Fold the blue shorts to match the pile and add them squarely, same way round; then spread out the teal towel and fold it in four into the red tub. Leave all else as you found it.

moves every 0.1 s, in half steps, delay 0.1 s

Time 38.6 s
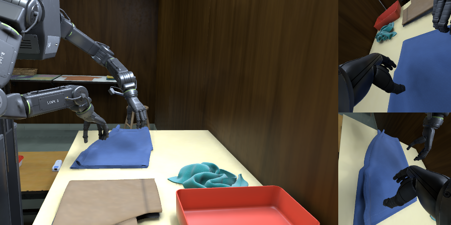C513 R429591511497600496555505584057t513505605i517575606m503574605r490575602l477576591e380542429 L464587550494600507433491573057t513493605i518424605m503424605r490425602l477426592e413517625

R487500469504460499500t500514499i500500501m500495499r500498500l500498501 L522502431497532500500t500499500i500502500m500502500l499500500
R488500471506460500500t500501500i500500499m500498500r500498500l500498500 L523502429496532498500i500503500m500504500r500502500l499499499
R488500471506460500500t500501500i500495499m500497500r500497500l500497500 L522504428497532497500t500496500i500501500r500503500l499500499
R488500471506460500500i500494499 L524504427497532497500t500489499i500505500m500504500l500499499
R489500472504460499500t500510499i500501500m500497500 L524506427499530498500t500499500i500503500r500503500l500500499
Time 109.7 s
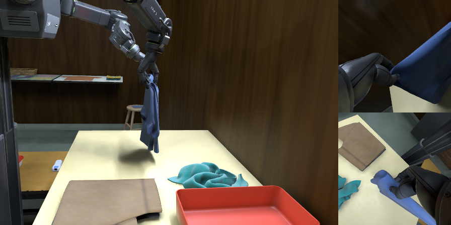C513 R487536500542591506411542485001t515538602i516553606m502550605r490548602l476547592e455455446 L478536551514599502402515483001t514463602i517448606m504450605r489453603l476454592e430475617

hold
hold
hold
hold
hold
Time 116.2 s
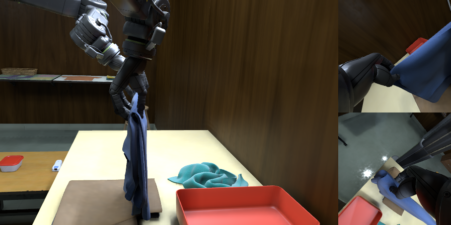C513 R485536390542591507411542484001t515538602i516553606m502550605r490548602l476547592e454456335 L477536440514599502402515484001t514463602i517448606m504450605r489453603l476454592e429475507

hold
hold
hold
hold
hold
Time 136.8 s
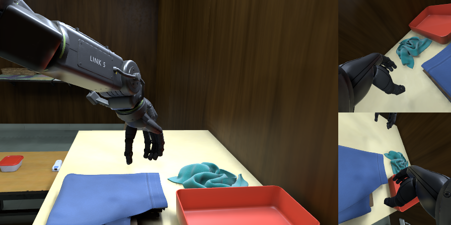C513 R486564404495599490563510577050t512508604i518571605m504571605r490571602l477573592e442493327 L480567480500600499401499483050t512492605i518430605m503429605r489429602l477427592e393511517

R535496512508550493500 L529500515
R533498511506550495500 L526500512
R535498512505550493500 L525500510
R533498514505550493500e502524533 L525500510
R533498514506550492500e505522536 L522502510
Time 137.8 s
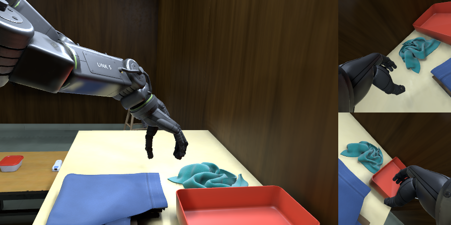C513 R499564410500600500597500526050t512508604i518571605m504571605r490571602l477573592e442502338 L489568484500600499401500483050t512492605i518430605m503429605r489429602l477427592e399510514

R500498500
hold
hold
R497498500 L497500500
L497506500
R497496500e503506497 L497512500e506510500
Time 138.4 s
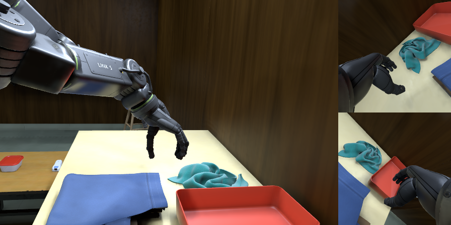C513 R499564410500600500597500525050t512508604i518571605m504571605r490571602l477573592e442502338 L489568484500600499401500483050t512492605i518430605m503429605r489429602l477427592e399510514

Re506512495 L499520498e506520500
Re508520493 L500528500e506530500
Re508524491 L499536498e504538499
Re508528491 L499544498e503544497
Re508530491 L497548500e502550499
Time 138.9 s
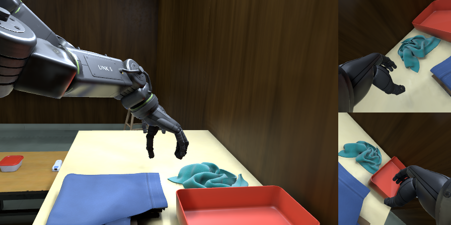C513 R499564410500600500597500525050t512508604i518571605m504571605r490571602l477573592e443506337 L489574484500600499401500483050t512492605i518430605m503429605r489429602l477427592e399516514

Re511532491 L497552500e503554497
Re511534491 L497554500e502556499
Re511534491 L497556500e503558497
Re510534494 L499554498e503558497
Re510532494 L499552498e503556497
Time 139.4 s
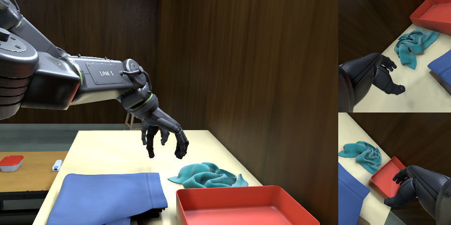C513 R499564410500600500597500525050t512508604i518571605m504571605r490571602l477573592e444512335 L489585484500600499401500483050t512492605i518430605m503429605r489429602l477427592e399527514

Re509530495 L499548498e503552497
R499500498e507528496 L497542500e503546497
Re506524498 L497536500e503538497
Re504520499 L497530500e503530497
L499522498e503522497
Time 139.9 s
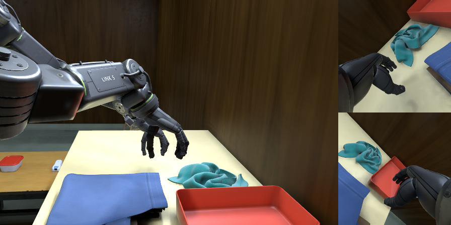C513 R499564410500600500597500525050t512508604i518571605m504571605r490571602l477573592e446517334 L489593484500600499401500483050t512492605i518430605m503429605r489429602l477427592e399535514

R497500500
hold
hold
L497500500
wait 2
L512502495502506499500t500498500i500501500r500502500l500502500
L529506491502510499500t501491500i500504500m500502500r500504500l500504500
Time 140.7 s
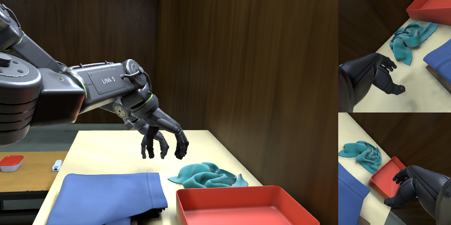C513 R499564410500600500597500525050t512508604i518571605m504571605r490571602l477573592e446518334 L489595484500600500401500483050t512492605i518430605m503429605r489429602l477427592e400537514

L541510486502516499500t500498500i500502500r500502500l500502500
L547510483500516500500t500494500i500504500m500502500r500505500l500504500
L547510483500518500500t501482496i499511498m500507499
L548510485500518500500t500496500i500505500m500505500r500505500l500505500
L548510485502518499500m500505500
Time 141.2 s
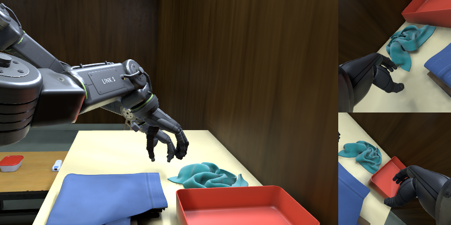C513 R499564410500600500597500525050t512508604i518571605m504571605r490571602l477573592e446518334 L497597481500600500400500493030t513479604i517438605m503434605r489435602l477433592e407536509

L546510486502518499500t500498500i500502500m500501500r500504500l500504500
L547508483502518499500t501486497i500508499m500503500
L545510485500516500500t500500499i500501500m500500501
L532506488499512498500t500506501m500502501
Lt499510502
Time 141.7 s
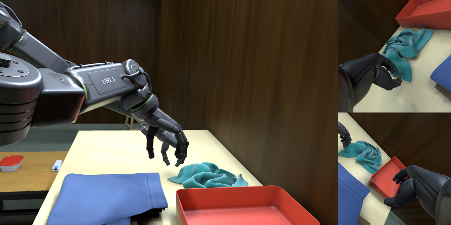C513 R499564410500600500597500525050t512508604i518571605m504571605r490571602l477573592e446518334 L507600479499600500400499506022t513474603i518442605m503438605r489439602l477437592e416534501

L504500499500502497500
hold
L497498500
hold
hold
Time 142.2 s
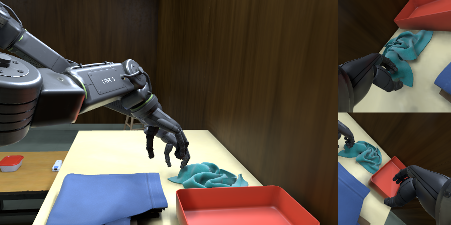C513 R499564410500600500597500525050t512508604i518571605m504571605r490571602l477573592e446518334 L509600478501600500400501507030t513482604i518440605m503439606r489439602l477437592e416534500

L502514499
L503530497
L504540499
L503540497
L502536499
L499532498
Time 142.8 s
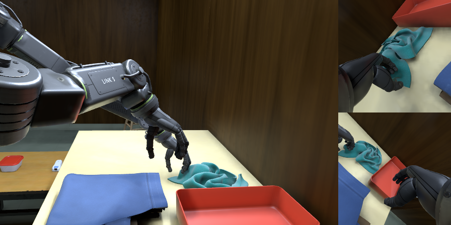C513 R499564410500600500597500525050t512508604i518571605m504571605r490571602l477573592e446518334 L510606478500600500400500507030t513482604i518440605m503439606r489439602l477437592e418535495

L497526500
L497522500
hold
Lm500500499
hold
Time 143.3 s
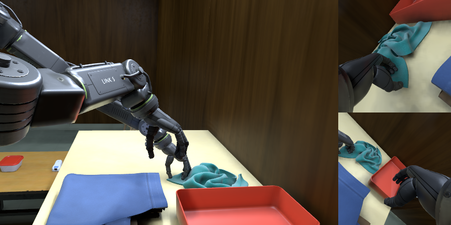C513 R499564410500600500597500525050t512508604i518571605m504571605r490571602l477573592e446518334 L510611478501600500400501507030t513482605i518440605m504440605r489439602l477437592e419536491

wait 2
Lt500498500i500502500m500502501r500501500l500502500
L497504500t501489498i500505499m500502500r500505500l500505500
Lt502474492i499512497m500506499
L498504501t505462483i499519494m500510497r500505500l500504500
Lt504470485i499517494m500510497r500504500l500504500
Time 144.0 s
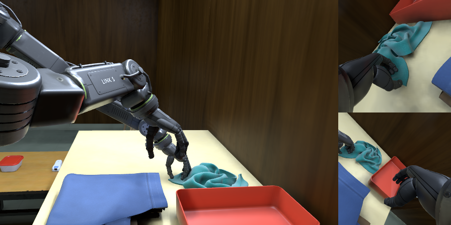C513 R499564410500600500597500525050t512508604i518571605m504571605r490571602l477573592e446519334 L510611478501600500400501507010t513467601i517447604m504443604r489443602l476442592e420536491

Lt502488495i500509498m500506499r500505500l500505500
Lt498523508i501491503m500494503r500498500l500498500
Lt498521508i501492503m500493504r500498500l501498500
L496500498i501491503m500492504
L499502498t499509502i501493502m500494503
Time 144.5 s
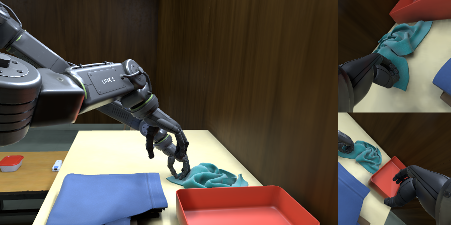C513 R499564410500600500597500525050t512508604i518571605m504571605r490571602l477573592e446518334 L510611478501600500400501507011t513471603i517447605m504446605r489444602l477443592e420536491

Lt500503501i500498501m500499501r500502500l500502500
Lt500503501
Lt500500501i500501500m500502500l500502500
L498504501t501495499i500503500r500506500l500506500
Lt502482493i500509497m500505498r500506500l500506500
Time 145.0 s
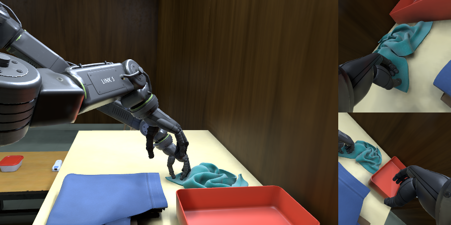C513 R499564410500600500597500525050t512508604i518571605m504571605r490571602l477573592e446519334 L511611478501600500400501507014t512474604i518448605m504447605r489446602l477445592e420535490

L497504500t504471486i499515494m500508497r500506500l500506500
L497502500t503478490i499512495
Lt502490495i500507497m500503499r500502500
R497498500 Lt500515506i501495502m500495503r500496500l500496500
Lt500513506m500496503r500499500l500499500
